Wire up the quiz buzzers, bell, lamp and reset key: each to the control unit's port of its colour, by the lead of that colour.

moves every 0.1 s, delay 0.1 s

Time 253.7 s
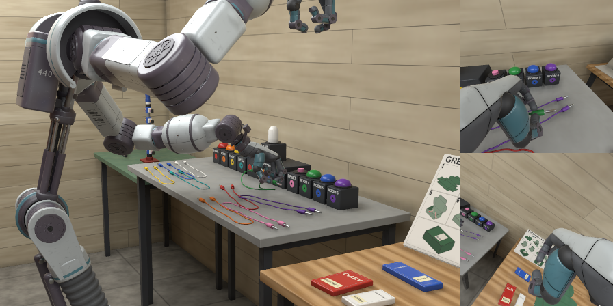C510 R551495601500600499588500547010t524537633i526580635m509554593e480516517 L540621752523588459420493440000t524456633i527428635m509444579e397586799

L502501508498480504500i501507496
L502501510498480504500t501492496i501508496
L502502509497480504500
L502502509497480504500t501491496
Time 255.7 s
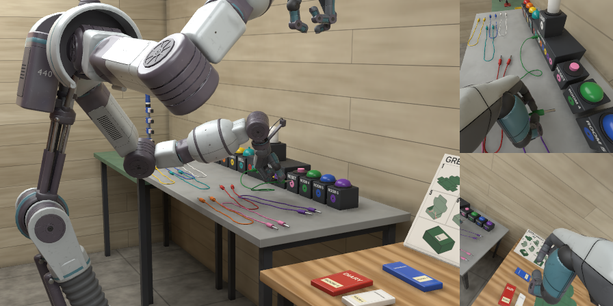C510 R551495601500600499588500547010t524537633i526580635m509554593e480515517 L547626772553583486544458421000t524455633i527428635m509444579e421600767

L520519513499492499500
L521519512500497500500
L518515510
L510509506
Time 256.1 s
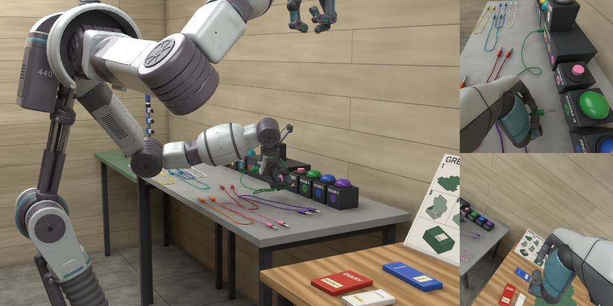C510 R551495601500600499588500547010t524537633i526580635m509554593e480516517 L556634778555583491555456429000t524455633i527428635m509444579e429598763

hold
Lt501493497i501507497
L500499500t501496498i501504498m500500499
L501500500500500499500
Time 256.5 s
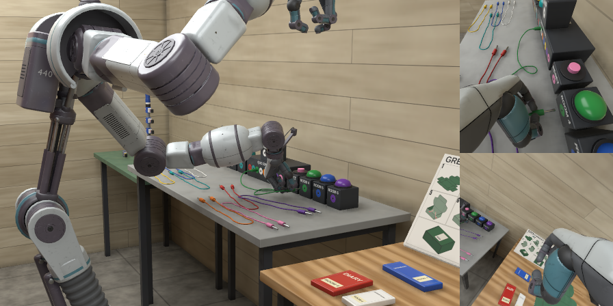C510 R551495601500600499588500547010t524537633i526580635m509554593e480516517 L557635779555583491555456429000t524455633i527428635m509444579e430598763

L503500501501501498500
L505500503502503497500
L507500504502504498500
L507500504502503498500
